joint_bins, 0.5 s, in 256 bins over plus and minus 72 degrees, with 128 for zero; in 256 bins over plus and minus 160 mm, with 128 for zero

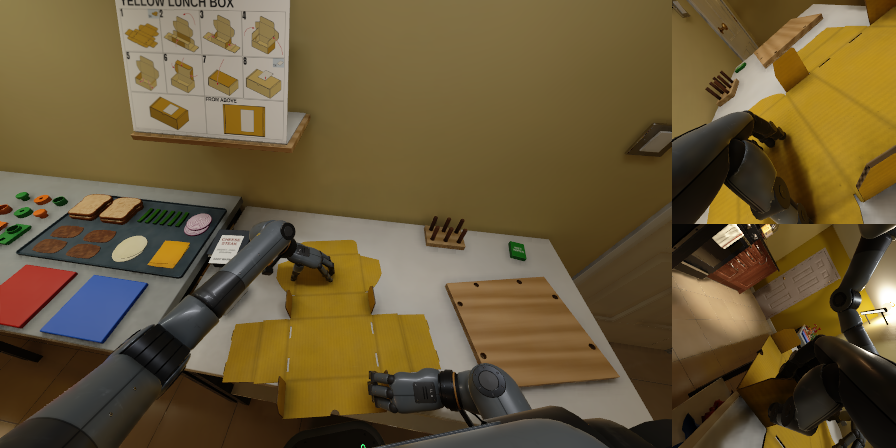R joints -53 15 -5 137 73 -71 -111, 224 -136 848, 38 33 -86, -4 94 34, 24, tips 17 27 123, 25 67 125, 6 68 125, -14 67 121. L joints 38 15 -39 67 70 -69 -65, 559 1 817, -1 -2 -100, 9 100 -2, 96, tips 17 12 122, 29 -105 124, 6 -107 124, -18 -107 121. Torso joints 747. Base. Camera 129 -12 1503, 68 -10 -72, -15 -99 0

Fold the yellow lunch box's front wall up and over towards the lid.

123 127 128 129 128 128 124 64 128 128 128 128 128 128 128 128 128 128 128 128 129 127 128 124 129 129 126 254 129 128 127 128 128 128 128 128 128 128 128 128 128 128 128 128
